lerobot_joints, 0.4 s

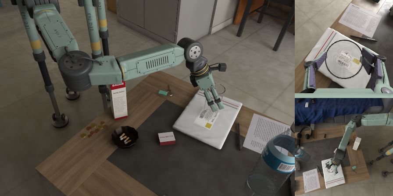R joints -26 74 -86 89 -120 65 27, 408 654 109, 0 52 -86, 100 -1 0, 97. Torso joints 374. Camera 1093 398 719, -74 -1 -67, -2 100 1
{"j1.pos": -26.1, "j2.pos": 74.0, "j3.pos": -85.9, "j4.pos": 89.0, "j5.pos": -119.8, "j6.pos": 65.4, "j7.pos": 27.3, "grip.pos": 81, "t1.pos": 374.3}

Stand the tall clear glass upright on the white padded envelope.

{"j1.pos": -23.6, "j2.pos": 78.3, "j3.pos": -82.4, "j4.pos": 94.5, "j5.pos": -115.8, "j6.pos": 70.5, "j7.pos": 28.8, "grip.pos": 100, "t1.pos": 374.3}
